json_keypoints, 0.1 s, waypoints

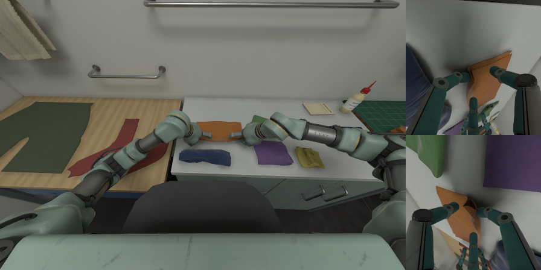R 499 -187 447, 46 25 -85, -81 50 -29, 56, tips 0 -39 146, 13 7 147, -47 27 147. L 501 19 445, 43 -28 -86, 84 46 28, 59, tips 0 43 147, 13 -8 146, -47 -27 147. Base. Head 0 52. Camera 101 -1 973, 62 0 -79, 0 -100 0
{"right": {"points": [443.3, -216.4, 549.2, 529.6, -205.7, 458.2, 467.6, -167.5, 435.8], "thumb": [0.0, -38.9, 146.4], "index": [13.1, 7.4, 146.6], "middle": [-46.8, 27.2, 146.6]}, "left": {"points": [449.4, 52.5, 548.1, 534.8, 37.2, 456.4, 468.1, 1.2, 434.2], "thumb": [0.0, 42.8, 146.6], "index": [13.2, -8.1, 146.4], "middle": [-46.9, -26.9, 146.7]}, "base": [0.0, 0.0, 0.000], "head": [-0.002, 0.902]}

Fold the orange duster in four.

{"right": {"points": [437.3, -218.4, 551.2, 524.6, -208.4, 460.6, 460.6, -168.8, 437.4], "thumb": [0.0, -43.0, 146.4], "index": [13.3, 7.4, 146.7], "middle": [-47.4, 27.0, 146.4]}, "left": {"points": [444.3, 57.5, 553.1, 529.8, 42.2, 461.4, 463.1, 6.2, 439.2], "thumb": [0.0, 42.6, 146.6], "index": [13.5, -8.1, 146.5], "middle": [-46.7, -26.7, 146.4]}, "base": [0.0, 0.1, 0.001], "head": [-0.007, 0.901]}
